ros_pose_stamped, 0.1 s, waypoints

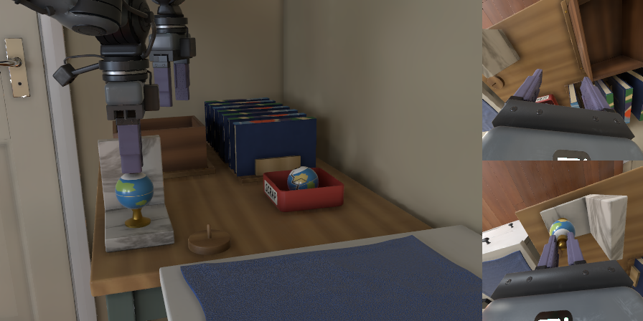R 272 53 121, 0 0 -100, -44 90 0, 21. L 221 309 181, 0 0 -100, -4 100 0, 76. Base. Camera 650 -561 312, -31 91 -27, 95 31 -2
right_pose: {position: {x: 0.2718, y: 0.0532, z: 0.1207}, orientation: {x: 0.225, y: -0.974, z: 0.002, w: 0.002}}
right_gripper: {position: 0.0207}
left_pose: {position: {x: 0.2213, y: 0.3092, z: 0.1814}, orientation: {x: 0.019, y: -1.000, z: 0.000, w: 0.002}}
left_gripper: {position: 0.0757}
base: {forward: 0.0000, left: 0.0000, turn_left: 0.000}

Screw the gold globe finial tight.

right_pose: {position: {x: 0.2726, y: 0.0542, z: 0.1209}, orientation: {x: -0.005, y: -1.000, z: 0.001, w: -0.002}}
right_gripper: {position: 0.0000}
left_pose: {position: {x: 0.2213, y: 0.3094, z: 0.1817}, orientation: {x: 0.019, y: -1.000, z: 0.000, w: 0.001}}
base: {forward: -0.0001, left: -0.0005, turn_left: 0.000}
